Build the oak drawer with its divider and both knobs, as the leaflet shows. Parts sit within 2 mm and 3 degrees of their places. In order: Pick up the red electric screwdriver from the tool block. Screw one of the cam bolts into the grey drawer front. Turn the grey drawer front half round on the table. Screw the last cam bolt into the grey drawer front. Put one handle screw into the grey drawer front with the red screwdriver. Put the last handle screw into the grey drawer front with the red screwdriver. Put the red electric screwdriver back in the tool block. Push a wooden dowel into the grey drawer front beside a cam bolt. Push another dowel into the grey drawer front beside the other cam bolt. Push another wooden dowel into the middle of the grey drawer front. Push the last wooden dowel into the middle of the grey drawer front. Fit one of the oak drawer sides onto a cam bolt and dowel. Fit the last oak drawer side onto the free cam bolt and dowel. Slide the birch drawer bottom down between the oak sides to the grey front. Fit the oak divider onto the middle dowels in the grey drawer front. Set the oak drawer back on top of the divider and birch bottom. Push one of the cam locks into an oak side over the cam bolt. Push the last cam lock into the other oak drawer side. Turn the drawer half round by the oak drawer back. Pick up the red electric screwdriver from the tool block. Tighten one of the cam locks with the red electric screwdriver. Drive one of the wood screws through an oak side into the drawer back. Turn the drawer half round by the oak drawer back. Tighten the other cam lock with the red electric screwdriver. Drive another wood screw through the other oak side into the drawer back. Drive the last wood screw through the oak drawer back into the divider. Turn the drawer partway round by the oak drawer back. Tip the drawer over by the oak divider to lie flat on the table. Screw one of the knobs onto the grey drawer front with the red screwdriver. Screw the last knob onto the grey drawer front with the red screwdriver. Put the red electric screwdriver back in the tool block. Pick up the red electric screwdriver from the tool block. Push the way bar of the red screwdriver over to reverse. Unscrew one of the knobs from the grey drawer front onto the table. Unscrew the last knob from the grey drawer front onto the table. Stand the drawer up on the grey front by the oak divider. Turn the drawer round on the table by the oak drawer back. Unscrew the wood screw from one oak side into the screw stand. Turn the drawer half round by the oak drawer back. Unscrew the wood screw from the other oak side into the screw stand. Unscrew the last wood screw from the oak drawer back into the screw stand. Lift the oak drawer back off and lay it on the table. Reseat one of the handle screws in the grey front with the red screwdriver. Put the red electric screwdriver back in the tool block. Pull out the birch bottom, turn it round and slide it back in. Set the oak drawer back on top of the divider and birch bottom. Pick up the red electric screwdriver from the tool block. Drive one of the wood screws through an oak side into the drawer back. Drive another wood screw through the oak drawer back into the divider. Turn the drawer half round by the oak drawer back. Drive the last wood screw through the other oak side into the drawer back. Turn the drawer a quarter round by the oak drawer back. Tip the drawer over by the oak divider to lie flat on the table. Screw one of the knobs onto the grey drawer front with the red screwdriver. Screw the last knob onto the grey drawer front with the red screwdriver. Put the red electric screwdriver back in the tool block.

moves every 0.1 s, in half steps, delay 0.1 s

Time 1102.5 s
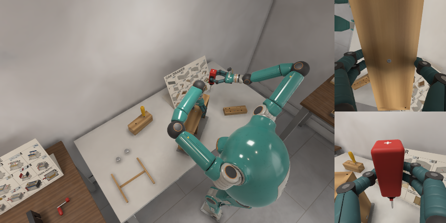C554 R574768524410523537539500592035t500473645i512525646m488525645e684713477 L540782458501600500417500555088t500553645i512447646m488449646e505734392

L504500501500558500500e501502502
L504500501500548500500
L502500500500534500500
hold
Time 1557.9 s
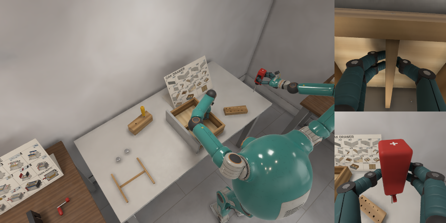C554 R657768520442531575578497562034t500479642i512530648m488531648e745721433 L558836483482597487559500419008t500513644i512488646m488488646e536771423

Lt500502500i500498500m500498500
Lt500503499i500497499m500497499
Lt500508500i500492500m500491500
L500500500t500511500i500489500m500488500
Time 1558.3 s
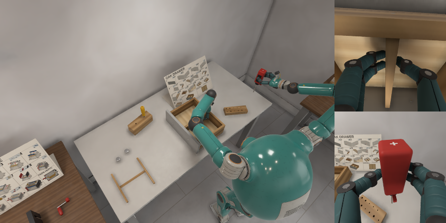C554 R657768520442531575578497562034t500479642i512530648m488531648e745721433 L558836483482597487559500420014t500516645i512485646m488485647e536771423

Lt500508500m500491500
Lt500504500
hold
hold
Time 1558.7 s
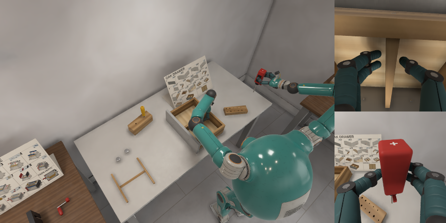C554 R657768520442531575578497562034t500479642i512530648m488531648e745721433 L558836483482597486559500420034t500526645i512475646m488475646e536771423

hold
L500486500
L500470500
L500448500
L500436500
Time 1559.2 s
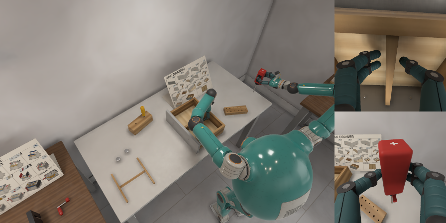C554 R657768520442531575578497562034t500479642i512530648m488531648e745721433 L558833483482597487559500419035t500526645i512474646m488474646e536770424

L500442500
L500460500
L499480498
hold
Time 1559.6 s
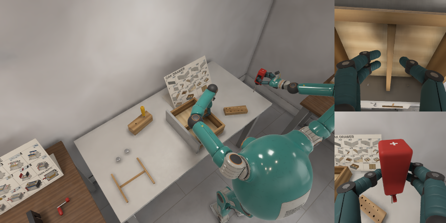C554 R657768520442531575578497562034t500479642i512530648m488531648e745721433 L558822483482597487559500419035t500526645i512474646m488474646e535764424

L500500500
hold
L500498500
L500488500
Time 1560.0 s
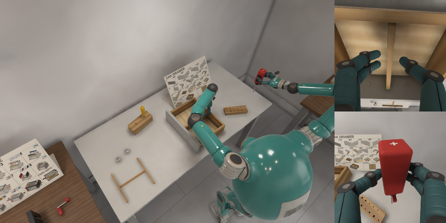C554 R657768520442531575578497562034t500479642i512530648m488531648e745721433 L558821483482597486559500419035t500526645i512474646m488474646e535763424

L500474500
L500458500e500464502
L500448500e500454502
L500454500e500460500
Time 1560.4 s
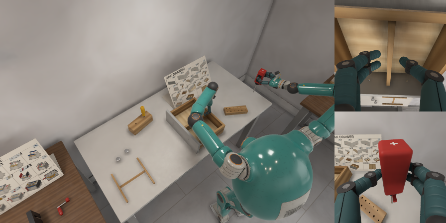C554 R657768520442531575578497562034t500479642i512530648m488531648e745721433 L558817483482597486559500419035t500526645i512474646m488474646e534760424

L500468498e500474500
L500482500e500484500
hold
hold
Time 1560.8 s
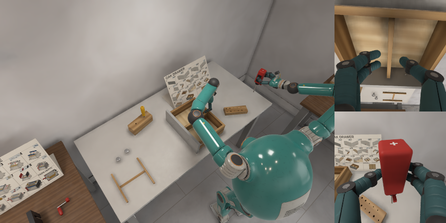C554 R657768520442531575578497562034t500479642i512530648m488531648e745721433 L558808483482597487559500419035t500526645i512474646m488474646e534753424

hold
B502502500
B506507500
B513514499
L494502501500500500500 B520521499
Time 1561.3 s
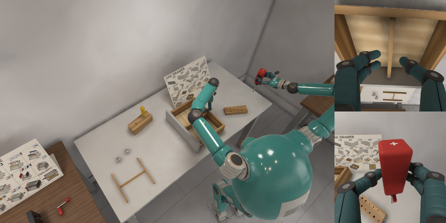C554 R656768521442531575578497562034t500479642i512530648m488531648e743721434 L558808483482597487559500419035t500526645i512474646m488474646e533753424

B525527499
L496502501 B529531499
B530533498
B530533498
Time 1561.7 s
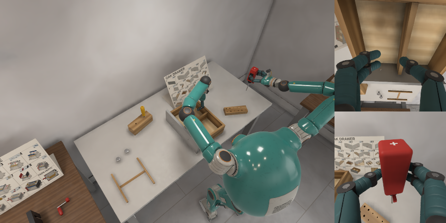C554 R642768526442531575579497562034t500479642i512530648m488531648e730721439 L543809489481597487559500419035t500526645i512474646m488474646e519753430

B528531498
B525527499
B521522499
B515516499
